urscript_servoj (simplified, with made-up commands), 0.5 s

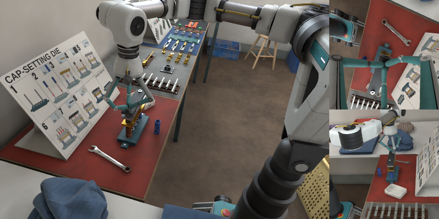R joints 93 22 -89 86 -91 91 -106, 536 16 125, -1 0 -100, 99 -17 -1, 7, tips 0 -8 165, 9 5 167, -9 5 167. Torso joints 313. Base. Camera 313 574 597, 15 -79 -60, -96 -25 9
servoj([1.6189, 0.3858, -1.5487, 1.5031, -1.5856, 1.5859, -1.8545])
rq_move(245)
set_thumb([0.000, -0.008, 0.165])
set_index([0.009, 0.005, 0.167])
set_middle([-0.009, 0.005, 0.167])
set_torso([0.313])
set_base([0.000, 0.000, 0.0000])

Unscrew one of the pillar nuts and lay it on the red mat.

servoj([1.6155, 0.3894, -1.5466, 1.5077, -1.5887, 1.5832, -2.7423])
rq_move(255)
set_thumb([0.000, -0.005, 0.164])
set_index([0.002, 0.001, 0.163])
set_middle([-0.003, 0.002, 0.163])
set_base([0.000, 0.000, -0.0001])
